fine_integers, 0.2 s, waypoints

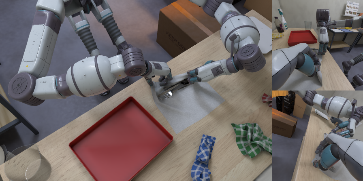R 650 -56 871, -1 -1 -100, 31 95 -1, 25, tips 21 35 154, 30 83 155, 6 78 154. L 726 86 914, -58 -1 -81, -2 100 0, 0, tips 22 -55 149, 29 -67 153, 6 -67 153. Base. Camera 1069 -467 1790, -41 29 -87, 58 82 0
65028,-5623,87059,-4942,-30939,121,2538,2144,3479,15367,3025,8272,15470,603,7842,15417,72631,8642,91420,218,-25178,32,0,2170,-5545,14913,2921,-6707,15294,611,-6657,15262,0,0,0

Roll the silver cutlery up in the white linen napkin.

65083,-5288,86674,-4856,-30908,160,1006,2139,4346,15301,3022,7460,15472,604,7191,15420,72692,8584,91343,209,-25315,50,0,2501,-7593,13947,2891,-4965,14502,646,-6046,14959,92,-5,-5
